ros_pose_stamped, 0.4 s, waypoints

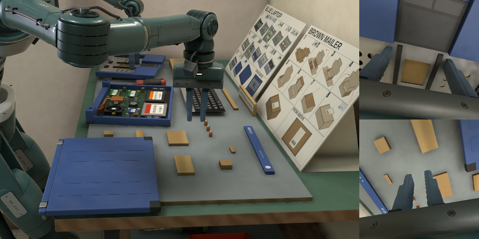R 455 -344 114, 0 0 -100, -96 27 0, 19. L 436 406 39, 0 0 -100, -35 -94 0, 84. Base. Camera 151 -1304 506, 25 90 -37, 97 -25 3
right_pose: {position: {x: 0.4548, y: -0.3440, z: 0.1144}, orientation: {x: -0.606, y: 0.796, z: -0.001, w: 0.001}}
right_gripper: {position: 0.0192}
left_pose: {position: {x: 0.4356, y: 0.4059, z: 0.0391}, orientation: {x: -0.984, y: 0.179, z: -0.001, w: 0.002}}
left_gripper: {position: 0.0841}
base: {forward: 0.0000, left: 0.0000, turn_left: 0.000}

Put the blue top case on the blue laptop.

right_pose: {position: {x: 0.4544, y: -0.3439, z: 0.1148}, orientation: {x: -0.607, y: 0.795, z: -0.002, w: 0.000}}
left_pose: {position: {x: 0.4355, y: 0.4059, z: 0.0385}, orientation: {x: -0.984, y: 0.179, z: -0.002, w: 0.002}}
left_gripper: {position: 0.0581}
base: {forward: 0.0001, left: 0.0001, turn_left: 0.000}
